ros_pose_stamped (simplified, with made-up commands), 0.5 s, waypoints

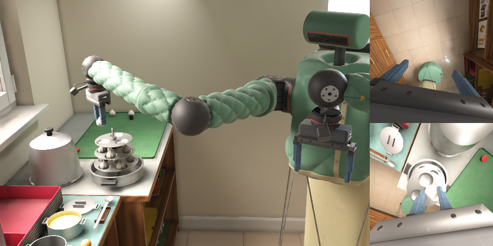R 508 -764 242, -1 0 -100, -35 -94 0, 30. L 686 133 322, 0 0 -100, 0 -100 0, 110. Base. Camera 1647 389 830, -77 -52 -36, -54 84 -5
right_pose: {position: {x: 0.5082, y: -0.7638, z: 0.2415}, orientation: {x: 0.984, y: -0.176, z: -0.003, w: 0.000}}
right_gripper: {position: 0.0297}
left_pose: {position: {x: 0.6858, y: 0.1332, z: 0.3223}, orientation: {x: -1.000, y: 0.000, z: 0.001, w: 0.000}}
left_gripper: {position: 0.1100}
base: {forward: 0.0000, left: 0.0000, turn_left: 0.000}

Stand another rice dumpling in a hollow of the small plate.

right_pose: {position: {x: 0.5223, y: -0.7503, z: 0.2437}, orientation: {x: 0.984, y: -0.176, z: -0.002, w: -0.002}}
right_gripper: {position: 0.0286}
left_pose: {position: {x: 0.6854, y: 0.1330, z: 0.3225}, orientation: {x: -1.000, y: 0.000, z: 0.001, w: 0.000}}
base: {forward: 0.0001, left: 0.0000, turn_left: 0.000}
